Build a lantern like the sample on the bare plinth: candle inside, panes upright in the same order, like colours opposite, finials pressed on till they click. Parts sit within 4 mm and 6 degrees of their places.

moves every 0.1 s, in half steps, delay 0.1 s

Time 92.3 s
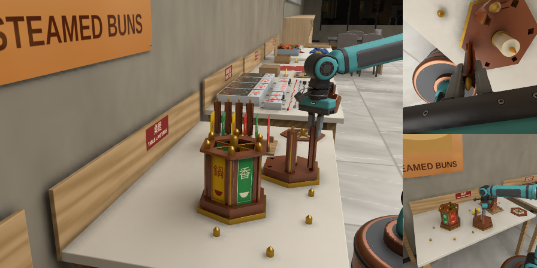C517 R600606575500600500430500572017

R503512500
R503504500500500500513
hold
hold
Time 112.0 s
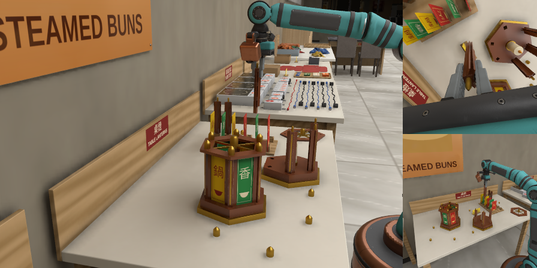C517 R558564630500600501588500453017

R526562360497426499500
R524562366498430500500
R522562375498438500500
R521558394498454500500
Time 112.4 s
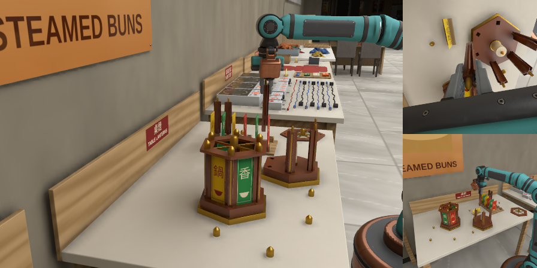C517 R562575605500600501600500496017

R517552417498470500500
R511546447498484500500
R506540471
R505526489
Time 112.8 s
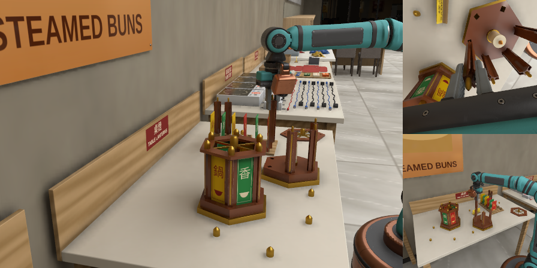C517 R565585587500600500597500522017

hold
hold
hold
hold
